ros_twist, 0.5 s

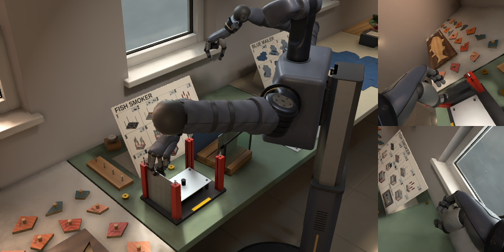R 439 -380 332, 1 0 -100, 98 17 0, 22, tips 15 28 125, 24 65 125, 6 66 126, -10 40 66, -22 39 60. L 429 274 184, 0 6 -100, -38 -92 -5, 23, tips 15 -28 125, 24 -66 126, 7 -66 125, -10 -40 66, -22 -39 59. Base. Camera -74 1307 1062, 30 -79 -53, -94 -35 -1

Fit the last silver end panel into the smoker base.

right_twist: {linear: {x: 0.000, y: 0.000, z: 0.000}, angular: {x: 0.00, y: 0.00, z: 0.00}}
right_gripper: {position: 0.022}
right_thumb: {thumb_x: 0.000, thumb_y: 0.000, thumb_z: 0.000}
right_index: {index_x: 0.000, index_y: 0.000, index_z: 0.000}
right_middle: {middle_x: 0.000, middle_y: 0.000, middle_z: 0.000}
right_ring: {ring_x: 0.000, ring_y: 0.000, ring_z: 0.000}
right_little: {little_x: 0.000, little_y: 0.000, little_z: 0.000}
left_twist: {linear: {x: -0.008, y: -0.092, z: 0.065}, angular: {x: 0.00, y: 0.00, z: -0.31}}
left_gripper: {position: 0.027}
left_thumb: {thumb_x: 0.000, thumb_y: 0.004, thumb_z: 0.000}
left_index: {index_x: 0.000, index_y: -0.004, index_z: 0.000}
left_middle: {middle_x: 0.000, middle_y: -0.005, middle_z: 0.000}
left_ring: {ring_x: 0.000, ring_y: 0.000, ring_z: 0.000}
left_little: {little_x: 0.000, little_y: 0.000, little_z: 0.000}
cmd_vel: {linear: {x: 0.000, y: 0.000}, angular: {z: 0.000}}
